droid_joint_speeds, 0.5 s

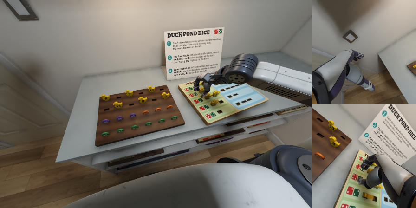R joints 81 89 -78 133 66 -66 48, 444 -339 900, -1 0 -100, 100 3 -1, 35, tips 15 22 124, 24 72 125, 7 72 125, -10 41 64, -22 40 57. L joints 119 49 -75 67 82 -96 17, 607 380 1218, 0 0 -100, -100 0 0, 96, tips 15 12 123, 21 -106 124, 4 -106 125, -13 -107 122, -28 -104 102. Torso joints 580. Base. Head -15 51. Camera 124 -19 1286, 61 -16 -78, -25 -97 0

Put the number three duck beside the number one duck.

[0.16, -0.84, -0.16, -0.18, -0.27, -0.39, 0.60, 0.64, 0.000, 0.000, 0.000, 0.000, 0.000, 0.000, 0.000, 0.000, 0.000, 0.000, -0.002, 0.004, -0.002, 0.000, 0.002, 0.00, 0.00, 0.00, -0.01, 0.00, 0.00, 0.00, 0.00, 0.000, 0.000, 0.000, 0.000, 0.000, 0.000, 0.000, 0.000, 0.000, 0.000, 0.000, 0.000, 0.000, 0.000, 0.000, -0.001, 0.000, 0.000, 0.000, 0.00, 0.00]
